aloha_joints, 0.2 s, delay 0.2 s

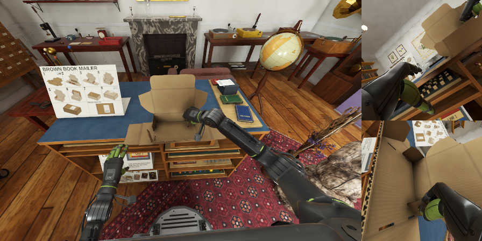R joints 40 31 -47 102 32 -56 -11, 562 -90 886, 46 -11 -88, 55 82 19, 0, tips 12 42 122, 16 52 126, 6 45 63, -10 43 56, -22 42 51. L joints -34 10 4 119 -7 3 17, 389 244 833, 79 -4 -61, -61 4 -79, 96, tips 15 12 123, 21 -103 125, 4 -106 125, -12 -107 122, -28 -104 103. Torso joints 418. Base. Head -4 47. Camera 96 -6 1392, 68 -5 -73, -7 -100 0
[-0.588, 0.174, 0.062, 2.084, -0.130, 0.061, 0.301, 1.00, 0.015, 0.012, 0.123, 0.021, -0.103, 0.125, 0.004, -0.106, 0.125, -0.012, -0.107, 0.122, -0.028, -0.104, 0.103, 0.693, 0.534, -0.824, 1.780, 0.555, -0.970, -0.186, 0.00, 0.012, 0.042, 0.122, 0.016, 0.052, 0.126, 0.006, 0.045, 0.063, -0.010, 0.043, 0.056, -0.022, 0.042, 0.051, 0.418, 0.000, 0.000, 0.000, -0.069, 0.819]

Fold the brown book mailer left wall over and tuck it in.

[-0.494, 0.094, 0.078, 1.770, -0.145, 0.427, 0.256, 1.00, 0.015, 0.012, 0.123, 0.021, -0.106, 0.124, 0.004, -0.107, 0.125, -0.012, -0.107, 0.122, -0.028, -0.104, 0.102, 0.686, 0.528, -0.838, 1.751, 0.567, -0.962, -0.198, 0.00, 0.021, 0.075, 0.102, 0.026, 0.012, 0.098, 0.006, 0.045, 0.062, -0.011, 0.043, 0.056, -0.021, 0.041, 0.052, 0.417, 0.000, 0.000, 0.000, -0.068, 0.819]
